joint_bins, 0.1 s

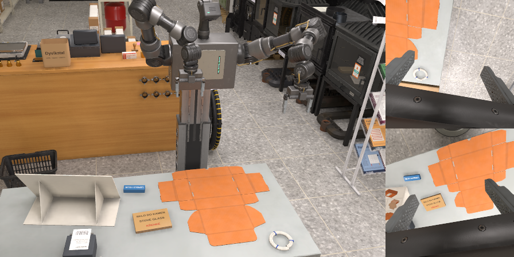R joints 148 15 -121 129 -44 35 -156, 375 -114 1328, -1 0 -100, 0 100 0, 110. L joints -44 138 45 103 -73 29 142, 509 385 1288, -1 0 -100, 0 100 0, 110. Torso joints 929. Base. Camera 2038 -393 2162, -84 15 -52, 16 99 4

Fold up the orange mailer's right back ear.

128 128 128 128 128 128 128 255 128 129 128 128 128 128 128 255 128 131 128 130
